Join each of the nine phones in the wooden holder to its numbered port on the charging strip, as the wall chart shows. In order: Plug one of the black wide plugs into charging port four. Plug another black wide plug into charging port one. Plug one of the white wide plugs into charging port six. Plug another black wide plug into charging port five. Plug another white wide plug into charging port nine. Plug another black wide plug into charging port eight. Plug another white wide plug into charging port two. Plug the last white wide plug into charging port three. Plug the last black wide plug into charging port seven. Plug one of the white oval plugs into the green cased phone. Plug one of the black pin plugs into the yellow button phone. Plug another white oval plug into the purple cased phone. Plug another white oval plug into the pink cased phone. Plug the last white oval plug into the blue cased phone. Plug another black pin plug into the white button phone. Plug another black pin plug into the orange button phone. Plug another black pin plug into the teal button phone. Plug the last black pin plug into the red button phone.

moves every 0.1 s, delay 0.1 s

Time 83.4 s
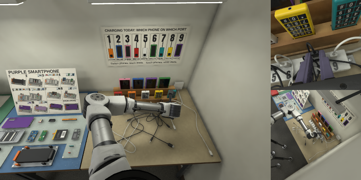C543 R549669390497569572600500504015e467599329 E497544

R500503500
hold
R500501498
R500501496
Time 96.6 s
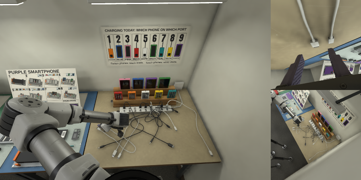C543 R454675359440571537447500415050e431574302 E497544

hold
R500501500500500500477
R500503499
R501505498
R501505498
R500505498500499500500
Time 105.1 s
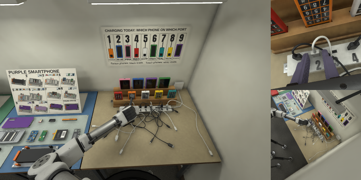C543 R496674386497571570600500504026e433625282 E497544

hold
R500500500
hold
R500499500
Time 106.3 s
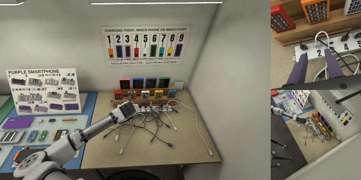C543 R494659375499581558600500502047e426613281 E497544

R488464465469506500503e491451515
R487473462465506501500
R485484460462507502500
R483499458462507503500
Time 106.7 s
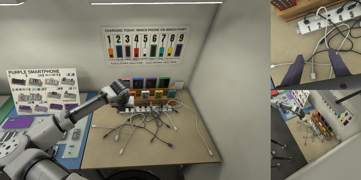C543 R488648359501599514600500492050e423595287 E497544

R482513457463506503500e506486516
R482526457465506504500e506483516
R482535461468506505500e508481519
R485541470475504504500e510491519
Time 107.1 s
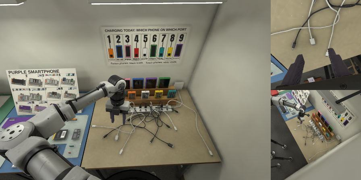C543 R481655343495595470599500484050e425591292 E497544

R489541481483503503500e510507515
R494536490491502502500e508517509
R498530497496501501500e507516507
R500521501
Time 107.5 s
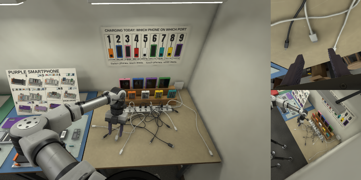C543 R477673336490586450598499480050e429593299 E497544

R500513502
R500506501
hold
hold
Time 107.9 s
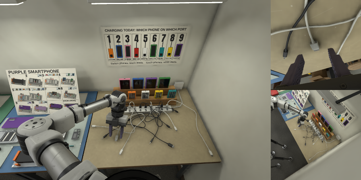C543 R477676336490586450598500480050e430595299 E497544

R500500500500500500477
R500501500501498500500
R500504501502497500500
R501506501504496499500
R501506501504495499500
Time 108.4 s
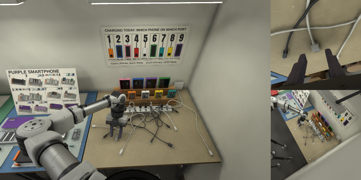C543 R477678337492587452599500484027e429596298 E497544

R500505500503496500500
R500506501
R500506501
R501506502
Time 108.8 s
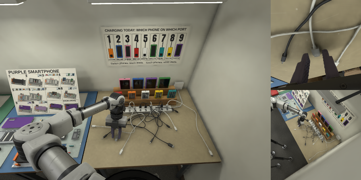C543 R478680337494589454599500487027e429597296 E497544

R501505502
R500505502
R500504501
hold
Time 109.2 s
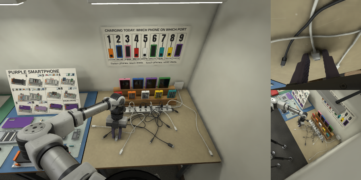C543 R478681338494589454599500487027e430598297 E497544

hold
R500501500
hold
hold
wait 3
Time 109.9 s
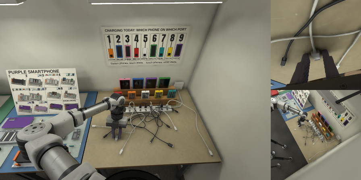C543 R478681337494589454599500487027e430598297 E497544

R500500500501500500473
R500499500
R500498500500500500500
hold
hold
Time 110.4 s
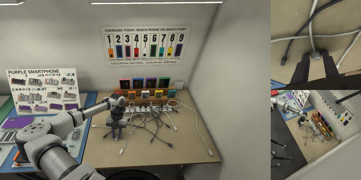C543 R478681337494589455599500487027e429598297 E497544

hold
hold
hold
hold
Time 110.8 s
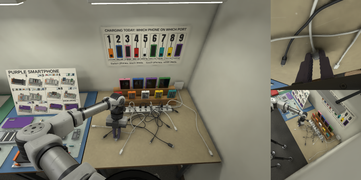C543 R478681337494589454599500487015e429598297 E497544

R500497500
R500492500
R501483501501500500500
R502475503503500500500
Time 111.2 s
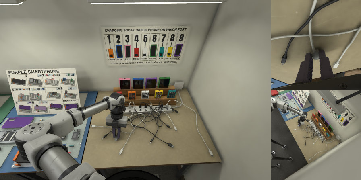C543 R478678337494589454599500487015e429596296 E497544

R505466508507499499500
R508459514511498498500e493478494
R512454520517497498500e491475490
R516454526522497498500e492477490
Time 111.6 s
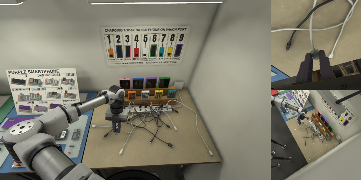C543 R480666341496593463599500488015e426591294 E497544

R518459531526497497500
R520468535529496497500
R522480539533495498500
R524491542534496499500
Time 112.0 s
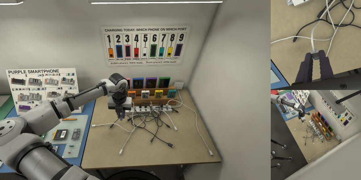C543 R488647356500600505600500495015e423584290 E497544

R524505543534496499500
R524517542532496499500e506528506
R523528539529497499500
R520533536525497500500
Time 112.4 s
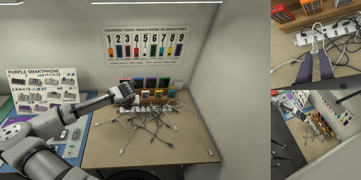C543 R498650373499587550600500501015e426595292 E497544

R516534529519498501500
R511531523513498501500
R506525515507499501500e510521504
R502519508503500500500e506511502
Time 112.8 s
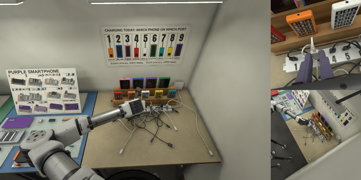C543 R504663385497572569600500505015e432609295 E497544

R500512503
R499507501
hold
R500502500
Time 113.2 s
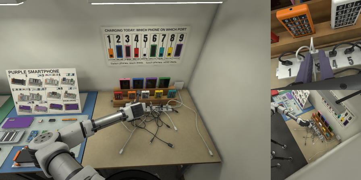C543 R504667387497571571600500504015e432611295 E497544

hold
hold
R500501500502500500500
R500501500504500500500
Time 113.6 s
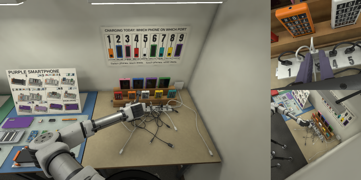C543 R504668387497571571600500504015e432611295 E497544

R500502501508500501500
R500503501510500501500
R500503500509499500500
R500501500506500500500
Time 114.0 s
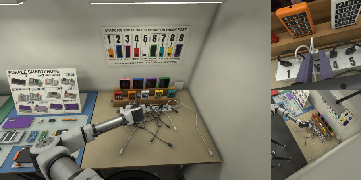C543 R504669387497562578600500504015e433617291 E497544

hold
hold
hold
hold
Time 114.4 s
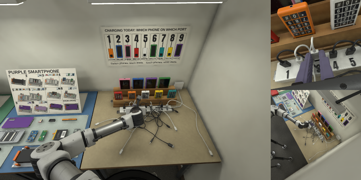C543 R505669387497559580600500504015e433618290 E497544

hold
R499501501
R499503501501499500500
R500504500
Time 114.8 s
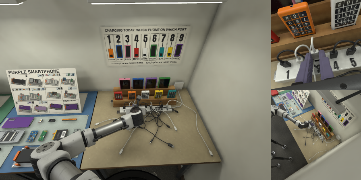C543 R504669387496559580600500504015e433618290 E497544

R500504500500500500500e501499502
R500505500
R500505500
R500506500
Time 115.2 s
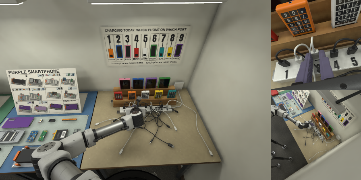C543 R504671387496559581600500505015e433618290 E497544

R500506500
R500507500
R500509500
R500510500
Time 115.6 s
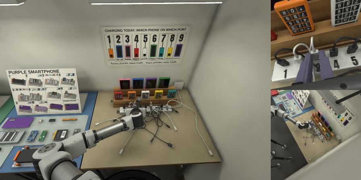C543 R504672387496558581600500505015e433619290 E497544

R500510500
hold
hold
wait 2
R500509500
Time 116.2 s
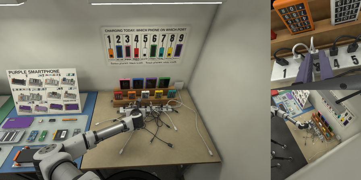C543 R504672387496557582600500505015e434620290 E497544

R500510500
R500511500
R500512500
hold
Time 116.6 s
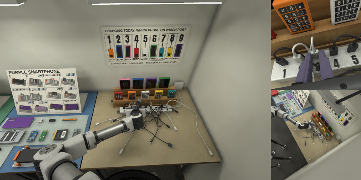C543 R504673388496557582600500505015e434621290 E497544

hold
hold
R500502501500500500500
hold
hold
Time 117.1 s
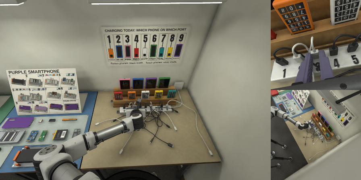C543 R504672387496556583600501505015e434621289 E497544

hold
R500500500500500500500
hold
hold
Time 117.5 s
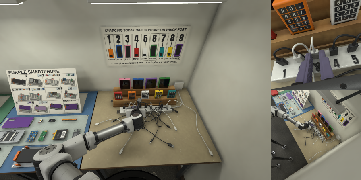C543 R504672387496557582600501504015e434621289 E497544

hold
R500502500500500500514
R500506500498500499511
R499511500497499499500
R499511500497499499500
hold
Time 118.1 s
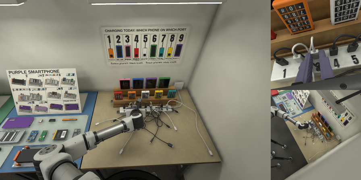C543 R505673387496557582600500504021e434621290 E497544

hold
hold
hold
hold
hold
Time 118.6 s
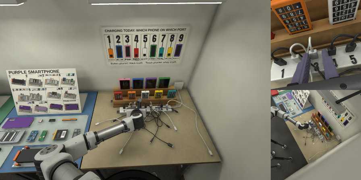C543 R505673387496557582600500504025e434621290 E497544

R496509501
R496508501
R496507500
R496505497
R497501492498499499503
R500493484496498499500
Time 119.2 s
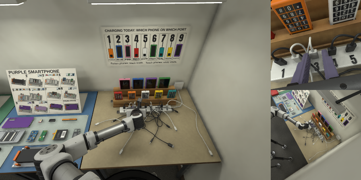C543 R505673387496558582600500504025e434621289 E497544

R504483478494497499509e495489502
R508470475489494499500e498484512
R512461473484490498509e505484522
R517455472478487496500e515487533
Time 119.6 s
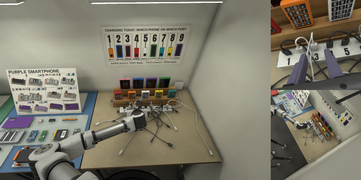C543 R507663377492567574599500511042e433616292 E497544

R521454471474484495506e524491541
R524460469471483492500e527484544
R527469467470483490500e523469542
R528478466469482488500e515460534
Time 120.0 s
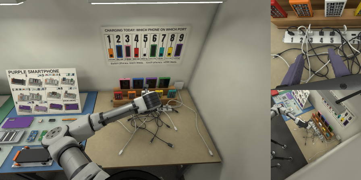C543 R514648366486587547595499530050e440612305 E497544

R530486465469481485500e510460524
R532495465470481483500e503467513
R533502465471481481500e502496503
R534514466473481479500e502528493
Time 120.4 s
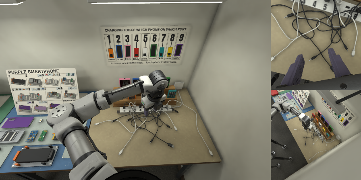C543 R526641352499600503584500555050e444596315 E497544

R535526467476482478500
R534537467478483478500
R534543469481484478500
R531546473484486480500e507567457
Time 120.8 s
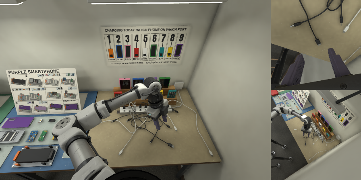C543 R540651337532590472566500575050e445613309 E497544

R526544477488488483500
R518538484492492488500
R510531491496495493500
R504522496498498497500
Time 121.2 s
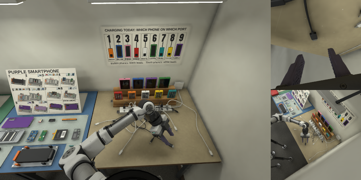C543 R552669328558573464552500585050e448637292 E497544

R501514499
hold
R500502500
hold
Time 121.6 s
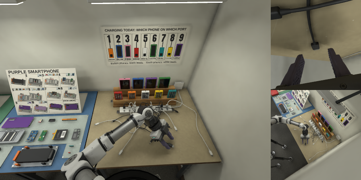C543 R553675327561571464551500586050e449641288 E497544

hold
R500500500500500500477
R500502500500501500500
R501504500500502500500
R502504500500503500500
R502504500
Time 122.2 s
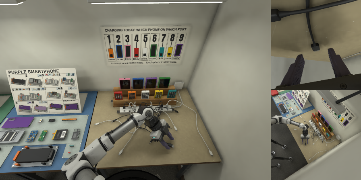C543 R553676327560571463552500585049e450641289 E497544

R501504500500501500500
R500505500
R500506500
R500506501
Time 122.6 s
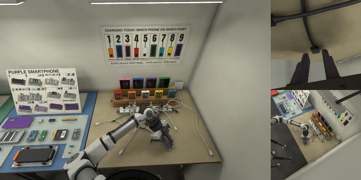C543 R554678327560571462554500584027e451641290 E497544

R500506500
R500505500
R500504500
hold
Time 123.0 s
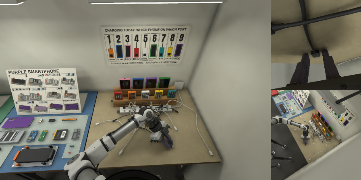C543 R554680327560570462554500584027e451642289 E497544

R500500500
hold
hold
hold
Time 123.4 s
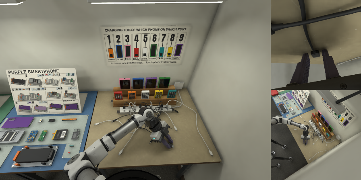C543 R554680327560571462554500584027e451642289 E497544

hold
hold
R500500500500500500474
R500499500
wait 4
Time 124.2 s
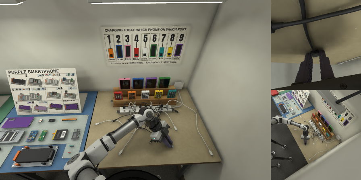C543 R554680327560571462554500584015e451642289 E497544

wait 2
R500496500
R500491500
R499484501501501501500
R499476504502502503500
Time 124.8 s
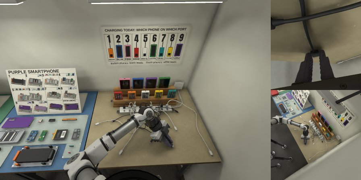C543 R554678327560571462554500584015e451641290 E497544

R498466509505505507500
R495460514508509512500
R493456521513513516500e505451551
R491456527517515519500e510441554
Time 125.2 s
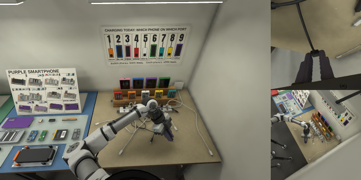C543 R552663332546581464562500579015e451626306 E497544

R491461531520517520500e515439549
R490469533522518520500e518443540
R490478536525519519500e516449530
R490486538527519518500e515456522
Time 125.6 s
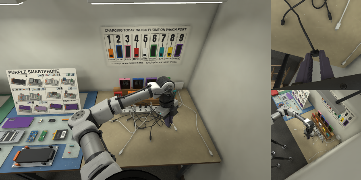C543 R548649343516597480578500563015e456608321 E497544

R490494540528519517500e511463515
R491501542530519515500e507471509
R492511545531519512500e501483503
R493520547531519510500e496493499
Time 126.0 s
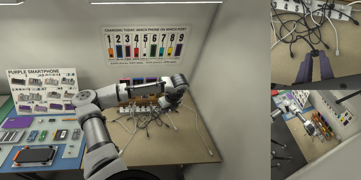C543 R544646360491598520592500539015e461591328 E497544

R493528546530518507500e494502496
R494532543527516505500e493508495
R496532535521513503500e494513495
R497529527514509501500e497514496
